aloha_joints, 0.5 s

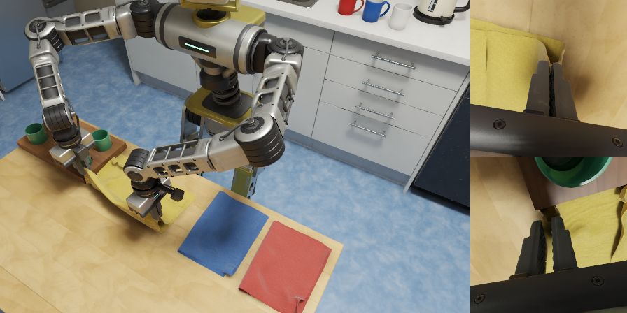R joints 82 52 -103 104 -98 74 147, 412 -231 871, -4 0 -100, -100 5 4, 9. L joints 91 20 -113 91 -87 68 -23, 429 61 874, -6 0 -100, 100 -5 -6, 2. Torso joints 447. Base. Camera 807 524 1691, -60 -35 -72, -51 86 1
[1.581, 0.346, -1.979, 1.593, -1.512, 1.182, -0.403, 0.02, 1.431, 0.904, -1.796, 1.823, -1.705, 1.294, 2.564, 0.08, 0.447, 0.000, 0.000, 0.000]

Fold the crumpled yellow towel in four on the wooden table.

[1.702, 0.431, -1.948, 1.875, -1.520, 1.229, -0.217, 0.01, 1.516, 1.036, -1.755, 2.096, -1.693, 1.397, 2.691, 0.04, 0.447, 0.000, 0.000, 0.000]
